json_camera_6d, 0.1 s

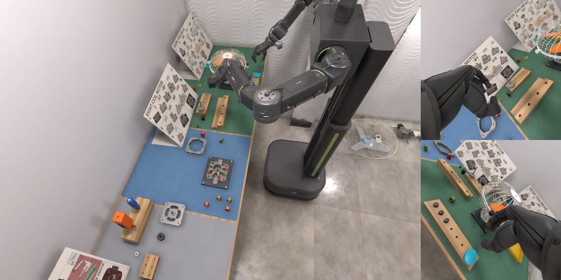R 302 -496 1458, 4 56 83, -100 9 -1, 26, tips 12 20 104, 20 59 105, 5 58 105, -8 33 55, -18 33 50. L 34 -269 1178, 15 45 88, 89 33 -32, 12, tips 14 -22 90, 15 -56 92, 5 -37 62, -8 -34 55, -18 -34 49. Base. Camera 1127, -9 -57 -82
{"right": {"position": [0.302, -0.496, 1.458], "rotation": [0.078, 0.827, -0.557, -0.996, 0.088, -0.008], "gripper": 0.026, "thumb": [0.012, 0.020, 0.104], "index": [0.020, 0.059, 0.105], "middle": [0.005, 0.058, 0.105], "ring": [-0.008, 0.033, 0.055], "little": [-0.018, 0.033, 0.050]}, "left": {"position": [0.034, -0.269, 1.178], "rotation": [0.438, -0.828, 0.350, 0.886, 0.331, -0.325], "gripper": 0.012, "thumb": [0.014, -0.022, 0.090], "index": [0.015, -0.056, 0.092], "middle": [0.005, -0.037, 0.062], "ring": [-0.008, -0.034, 0.055], "little": [-0.018, -0.034, 0.049]}, "base": [0.000, 0.000, 0.000]}

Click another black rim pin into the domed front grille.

{"right": {"position": [0.294, -0.440, 1.444], "rotation": [0.279, 0.785, -0.554, -0.959, 0.255, -0.122], "gripper": 0.026, "thumb": [0.012, 0.020, 0.104], "index": [0.020, 0.059, 0.105], "middle": [0.005, 0.058, 0.105], "ring": [-0.008, 0.033, 0.055], "little": [-0.017, 0.033, 0.050]}, "left": {"position": [0.034, -0.269, 1.178], "rotation": [0.438, -0.828, 0.350, 0.886, 0.331, -0.325], "gripper": 0.011, "thumb": [0.014, -0.022, 0.090], "index": [0.015, -0.056, 0.091], "middle": [0.005, -0.037, 0.062], "ring": [-0.008, -0.034, 0.056], "little": [-0.018, -0.034, 0.049]}, "base": [0.000, 0.000, 0.000]}
